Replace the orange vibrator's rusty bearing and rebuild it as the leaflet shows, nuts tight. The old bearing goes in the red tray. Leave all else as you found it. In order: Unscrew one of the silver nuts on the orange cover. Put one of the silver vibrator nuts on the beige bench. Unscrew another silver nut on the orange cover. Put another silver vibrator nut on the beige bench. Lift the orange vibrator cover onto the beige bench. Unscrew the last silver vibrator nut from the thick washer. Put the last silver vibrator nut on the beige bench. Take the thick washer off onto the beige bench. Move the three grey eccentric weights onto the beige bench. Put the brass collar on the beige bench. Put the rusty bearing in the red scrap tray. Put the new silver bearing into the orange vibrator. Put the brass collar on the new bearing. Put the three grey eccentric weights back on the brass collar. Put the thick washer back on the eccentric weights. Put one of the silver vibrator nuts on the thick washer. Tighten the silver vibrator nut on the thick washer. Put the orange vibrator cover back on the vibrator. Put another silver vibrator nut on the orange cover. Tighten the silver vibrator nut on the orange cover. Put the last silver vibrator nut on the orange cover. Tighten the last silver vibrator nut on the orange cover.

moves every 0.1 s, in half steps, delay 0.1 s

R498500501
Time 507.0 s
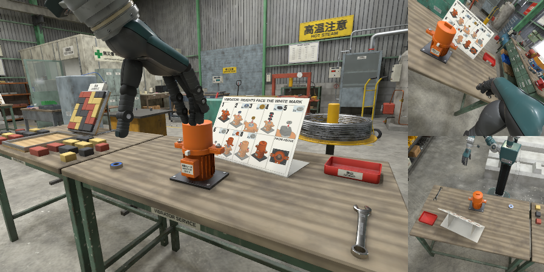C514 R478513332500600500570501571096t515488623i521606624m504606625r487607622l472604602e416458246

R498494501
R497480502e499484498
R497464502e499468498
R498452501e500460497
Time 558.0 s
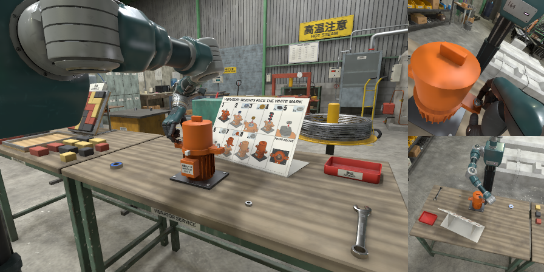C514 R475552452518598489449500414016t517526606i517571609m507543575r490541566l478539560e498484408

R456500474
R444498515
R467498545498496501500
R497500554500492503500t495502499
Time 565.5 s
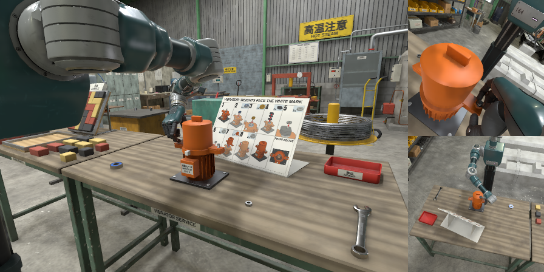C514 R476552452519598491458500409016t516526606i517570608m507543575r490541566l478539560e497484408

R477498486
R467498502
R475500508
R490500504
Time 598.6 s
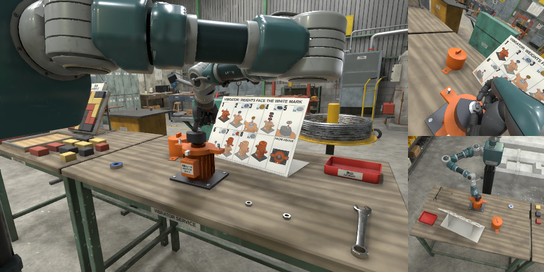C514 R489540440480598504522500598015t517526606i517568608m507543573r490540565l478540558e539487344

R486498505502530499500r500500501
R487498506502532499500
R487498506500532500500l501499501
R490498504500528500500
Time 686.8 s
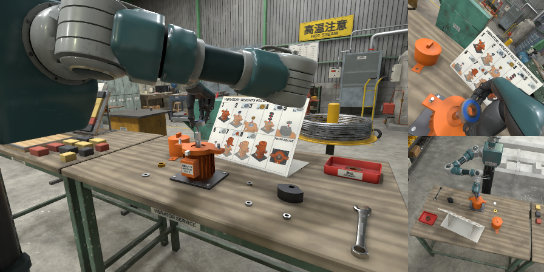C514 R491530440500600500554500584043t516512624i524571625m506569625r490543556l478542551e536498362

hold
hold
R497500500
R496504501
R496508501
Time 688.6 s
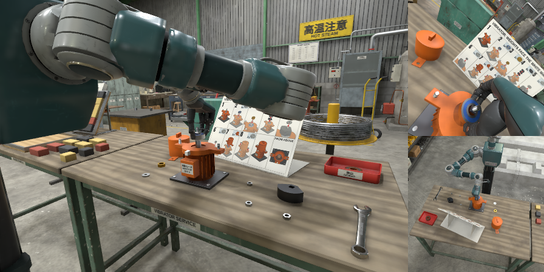C514 R490541440500600500554500584043t515512624i524571626m506569625r490543556l478542551e535504360

R497508500
R497508500
R497508500
R497508500
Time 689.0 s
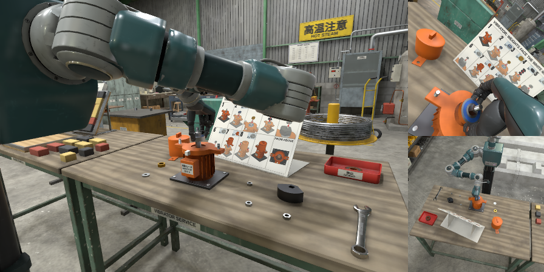C514 R490543440500600500554500584043t515512624i524571626m506569625r490543556l478542551e535505360

R496508498
R496508498
R496510498
R496510498
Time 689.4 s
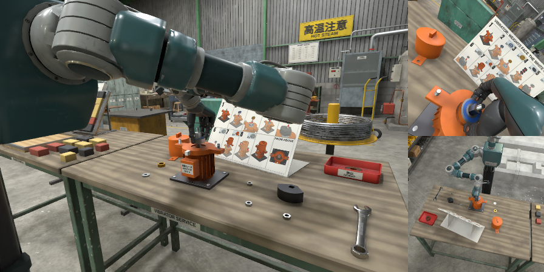C514 R490545440500600500554500584043t515512624i524571626m506569625r490543556l478542551e535506360

R497508500
R497508500
R496508498
R496508498
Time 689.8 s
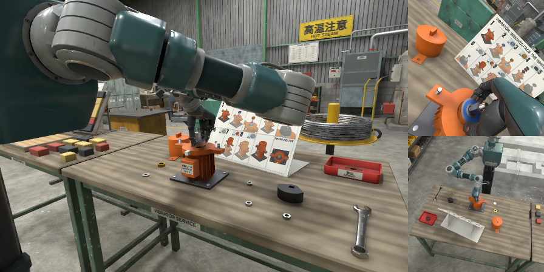C514 R490547440500600500554500584043t515512624i524571626m506569625r490543556l478542551e535507359

R497510500
R497510500
R496510498
R496512498
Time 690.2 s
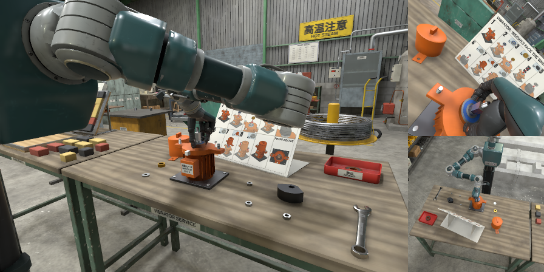C514 R490549440500600500554500584043t515512624i524571626m506569625r490543556l478542551e534508359

R498498501500500500500
hold
hold
hold
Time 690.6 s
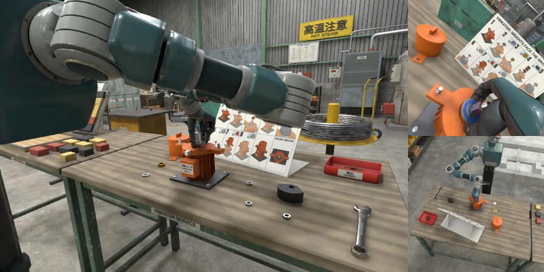C514 R491549441500600501554499584043t515511624i524570626m506569625r490543556l478542551e535508359

hold
R497500500t501520497i499490497m500492497
Rt500508499i500496499m500497499
Rt500499500i500501500m500501500
Rt500499500i500501500
Rt500499500i500502500m500502500
Rt500499500i500503500m500503500
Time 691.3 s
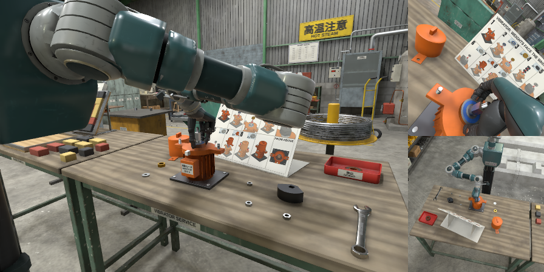C514 R491549441500600501554499584046t515509624i524571625m506570625r490543556l478542551e534508359

Rt500496500i500507500m500507500r500500501l500500501
Rt501495500i499514500m500514500r500498503l501498503
Rt500498500i499513500m500514500r500499503l501497504
Rt500502500i500506500m501511500r500498506l500499504
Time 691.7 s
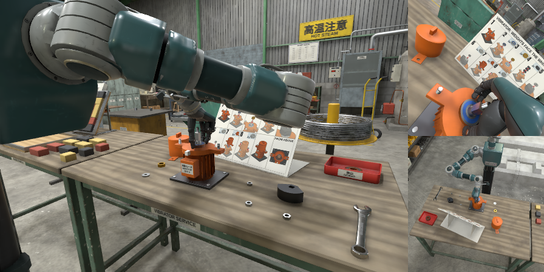C514 R491549441500600501554499584058t515505624i524579626m506577625r490542557l478541552e534508359

R496498498t500504500i500499500m501507500r500499504l500500503
R496490498t500505500r500500504l500500503
R497478500i500498500m500499500r500500502
R496462501m500495500r500500502l500500502
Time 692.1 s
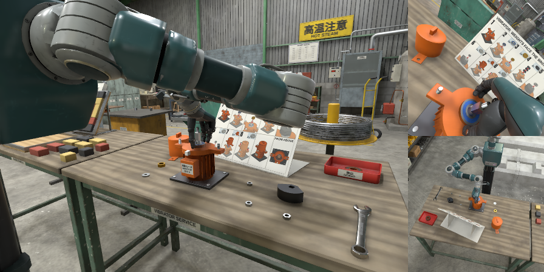C514 R490548440500600501554499584063t515508624i523584626m507589625r490541563l478540557e535508359

R491452502r500500502
R476460515m500497500r500500502
R459480529t500502500i500498500m500498500l501499501
R438500544t500505500i500495500m500495500
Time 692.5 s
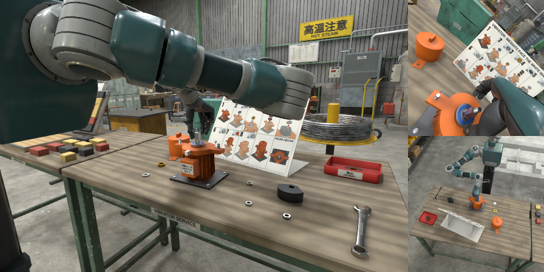C514 R489540442500600501554499584059t515510624i523584626m507584625r490541566l478540559e534504363

R421516556
R415526561t500502500i500499500m500499500
R415530561t500509499i500496499m500496499r500500498l500500499e442504583
R418536558500502500500t500501500i500499500m500499500r500499500l500501500e441496578
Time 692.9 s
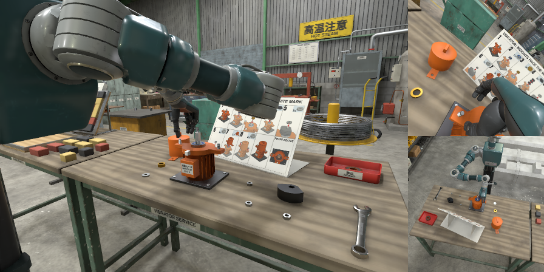C514 R474543453500600500554500584050t515514624i523579626m507580625r490541566l479539560e525507380

R420540557t500507499i500495499m500495499r500500499l500500499
R421550555500500500500t500497500i500501500m500500501r500500501l500500501e436500564
R427556550e437500555
R442560540e446514538
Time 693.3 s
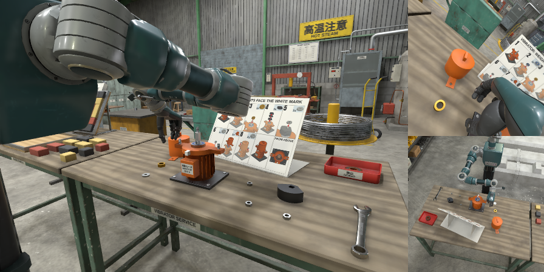C514 R457552466500600500554500584041t515520624i523576625m506577625r490540566l479539559e512507396

R459562526m500501500e454530520
R477550514
R491536505
R497518500
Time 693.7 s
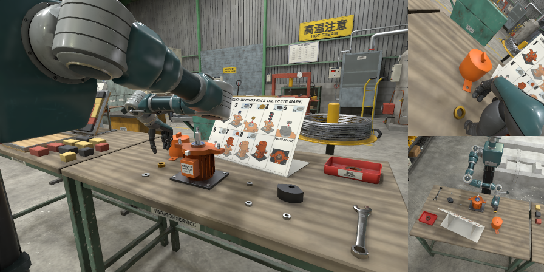C514 R448564472500600499554500584047t515516624i523578625m507578626r490540566l479539560e502511401

R497506500500500500500
hold
hold
R499504498
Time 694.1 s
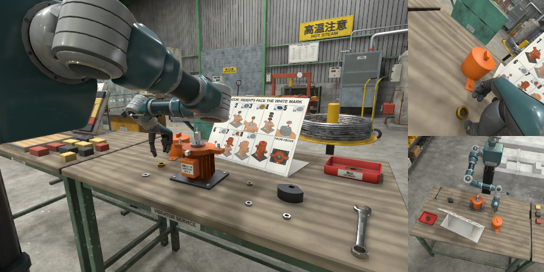C514 R448566473500600500554500584047t515516624i523578625m507579625r490540566l479539560e502512401

R499512498
R499528498
R499538498
R499542498
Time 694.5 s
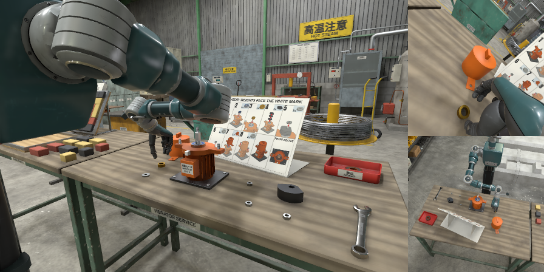C514 R448569473500600500554500584047t515516624i523578625m507579625r490540566l479539560e501513401

R497540497
R496532498
R497520500
hold
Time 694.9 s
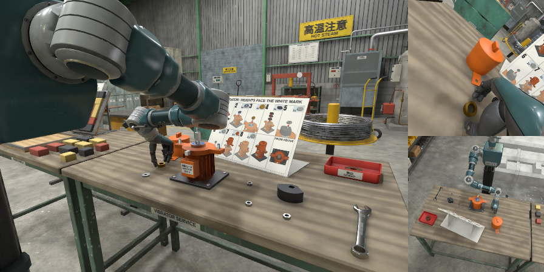C514 R448577473500600500554500584047t515516624i523578625m507579625r490540566l479539560e500516400

R499502498
hold
Rt500504501i500495501m500495500
hold
Rt500505500i500495500m500495500
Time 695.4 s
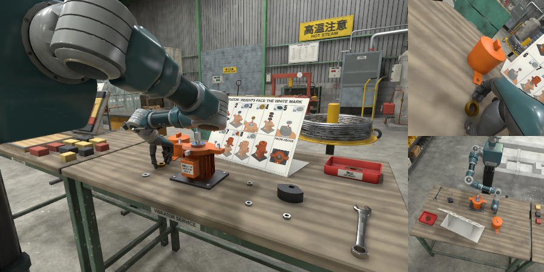C514 R448579473500600500554500584046t515517624i523577625m507577625r490540566l479539560e500517400

Rt500505500i500493500m500495500
Rt500505500i500493500m500495500
Rt500504500i500494500m500495500
Rt500504500i500493500m500495500
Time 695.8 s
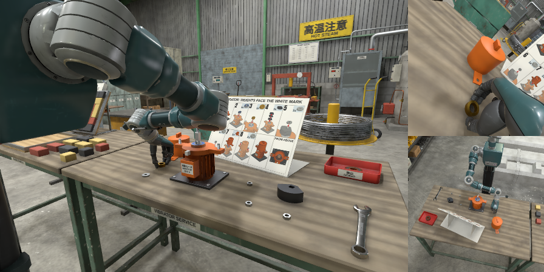C514 R448579473500600500554500584031t515523625i523569626m507570626r490540566l479539560e500517400

Rt500505500i500498500m500494500
Rt500500499i500499499m500494500
Rm500494500
Rt500507499i500493499m500498499r500500499l500500499
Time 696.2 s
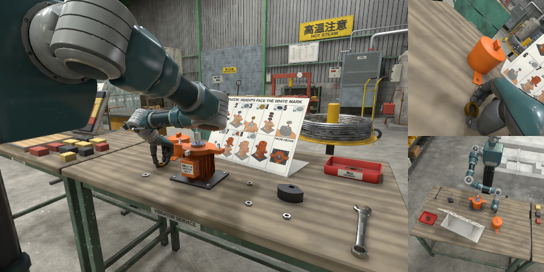C514 R448579473500600500554500584026t515525625i524566626m507564626r490540566l479539560e500517400

Rt501514498i499491499m500498498r500500497l501500497
hold
Rt501513497m500497498r500500497l501501497
R499498498t502512497i499492497r500500497l501500497
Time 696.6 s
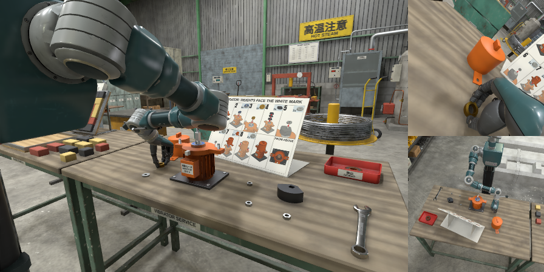C514 R448579473500600500554500584023t514526625i524565626m507563625r490540564l479539557e500517400

R499492498i499491497r500500497l500500498
R499482498t502513497r500500497l500500498
R497472500r500500497l500500498
R497472500l500501498
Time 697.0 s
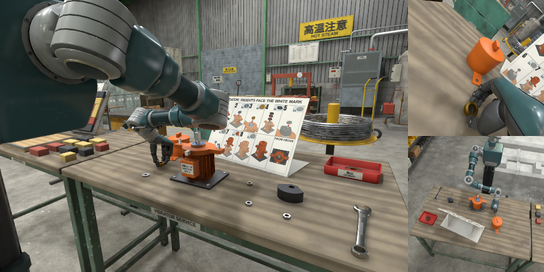C514 R448577473500600500554500584022t514526624i525565626m507563625r491540560l479540554e500516400

R497478500t503514497r500501498l500501498
R500488500i498490497
R499494498r499501498l500501499
Rr499501499l500501499
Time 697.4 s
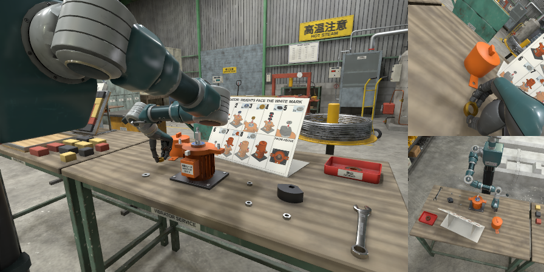C514 R448573473500600500554500584022t515526625i525565626m507563625r491541558l479541552e501514401

R497498500t502515496
Rm499496499r500502499
R497494500i498489497
R499482498t503515496
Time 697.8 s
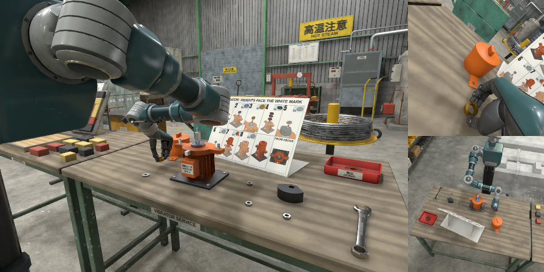C514 R448572473500600500554500584022t515527624i525565626m506562625r490543556l478542551e501514401

R502462496t503516496e510490499
R508440491
R519424482
R532414473
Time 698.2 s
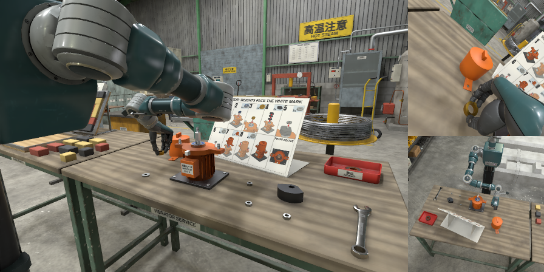C514 R450563472500600500554500584022t515527624i525565626m506562625r490543556l478542551e503511401

R544414463
R555420454500500500500e562462461
R564428449t502515496i498487496e561472451
R567434446
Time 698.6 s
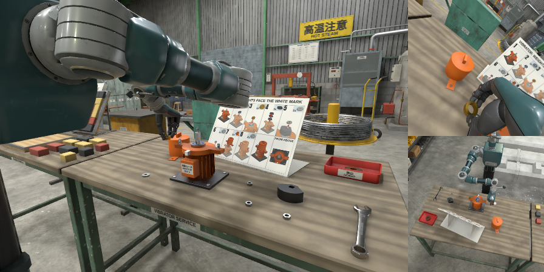C514 R460546463500600500554500584022t515527624i525565626m506562625r490543556l478542551e514502396

R570440444
R571446441
R572450440
R573456441
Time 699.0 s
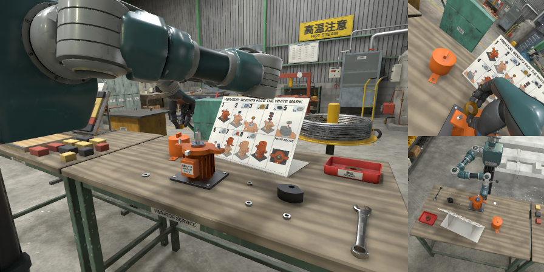C514 R476533451500600501554500584022t515527624i525565626m506562625r490543556l478542551e527496382

R566468448
R552484456
R534500472
R514514486
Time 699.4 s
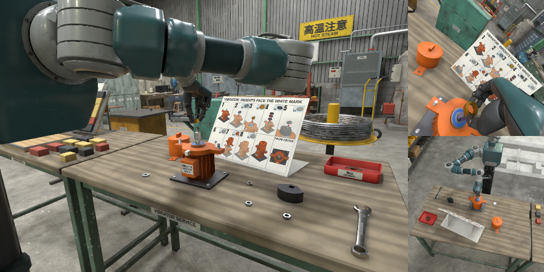C514 R489528440500600500554500584022t515527624i525565626m506562625r490543556l478542551e536491365

R502518496t503515496i497487496m500497499
hold
R497502500
hold
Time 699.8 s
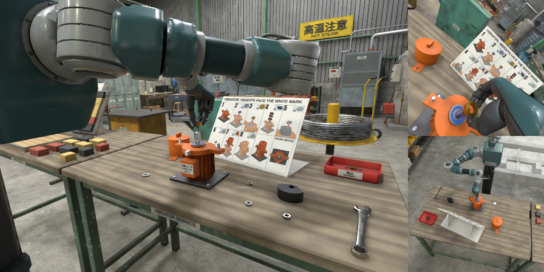C514 R490531439500600500554500584022t515527624i524565626m506562625r490543556l478542551e537492362

hold
R497500500
R499502498
R497506497
R496512498t502515496m501498500
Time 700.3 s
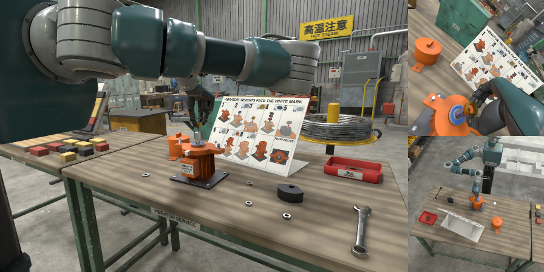C514 R490531439500600500554500584022t516527624i524565626m506562625r490543556l478542551e537493362

R497522500
R497532500
R497538500
R497536500
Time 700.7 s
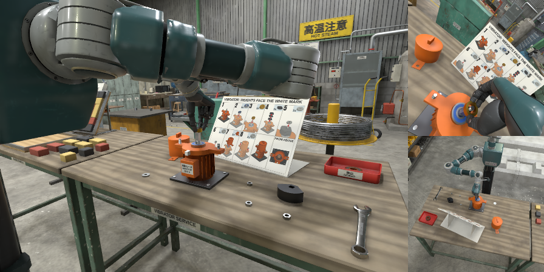C514 R490537439500600500554500584022t515527624i524565626m507562625r490543556l478542551e537495361

R497528500
R497516500
R497506500
hold
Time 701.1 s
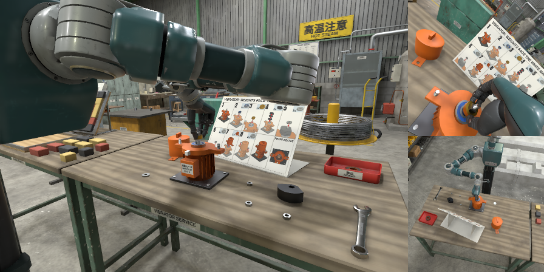C514 R490542439500600500554500584022t515527624i524565626m507562625r490543556l478542551e537498360

hold
Rt501515496i498490497m499495497
R499502498
R499506498
R497508500
